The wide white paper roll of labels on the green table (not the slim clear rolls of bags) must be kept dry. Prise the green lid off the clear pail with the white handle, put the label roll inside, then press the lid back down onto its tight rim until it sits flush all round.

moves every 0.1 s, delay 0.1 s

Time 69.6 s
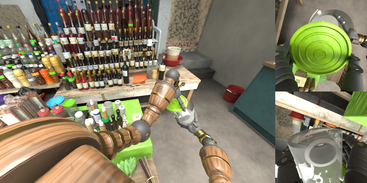C538 R592661380470503595410534471126t500415640i523559647m500561647r477563647e575623254 L572628382527596507543494410126t500583640i523416640m500414639r477418641e508606317

R501499498498503513500 L541502499499503505500
R500499497498502511500t500541512 L531503497500502505500
R499499498498501507500 L518502498500501503500
R499499501 L506502501t500480508i500508504m500513506r500510505
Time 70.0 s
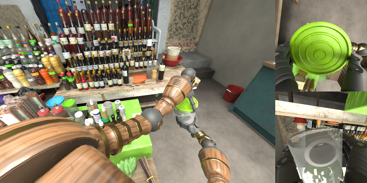C537 R592661379473502596405517473126t500415639i523559647m500561647r477563647e574625253 L586629382520598504540496408126t500583640i523416640m500414639r477418641e517591319

R499499502
R499499501
hold
hold
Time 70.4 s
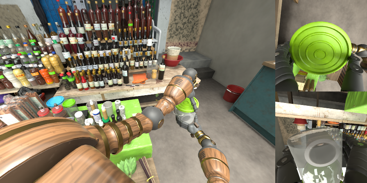C538 R592661380473502596405517473126t500415639i523559647m500561647r477563647e574624253 L587629382521598504540496408126t500583640i523416640m500414639r477418641e517591319

L500499500
L500500500
L500502501497501500500
L500504503493502500500
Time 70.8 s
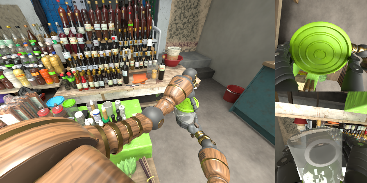C538 R592661379473502596405517473126t500415639i523559647m500561647r477563647e574625253 L587630382521598502539494408126t500583640i523416640m500414639r477418641e516589320

L501504504493502499500
L500506503494501499500
L500506501
Rt500540512 L501504499
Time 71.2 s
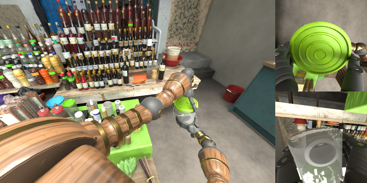C538 R592662379473502596405517473126t500415639i523559647m500561647r477563647e574625252 L587633383521598494537486408126t500583640i523416640m500414639r477418641e516581325

L502503496
R500498499 L501501495
L501501495
L503501495501500500500
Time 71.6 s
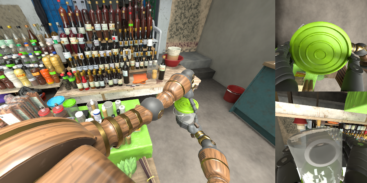C538 R592662379473502596405517473126t500415639i523559647m500561647r477563647e574625253 L588634382521597494537486408126t500583640i523416640m500414639r477418641e516583324

L503502496503499501500
L501503498504499501500
L501504498505499501500
R499498500 L501505499504499501500
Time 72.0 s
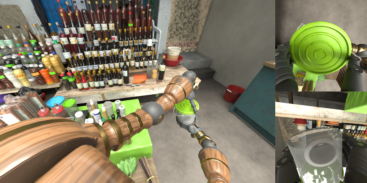C538 R592662379473502596405517473126t500414639i523559647m500561647r477563647e574625253 L588635382520598500539492408126t500583640i523416640m500414639r477417641e517587321

L501506498
R498497501 L500507498500500501500
hold
R498495502
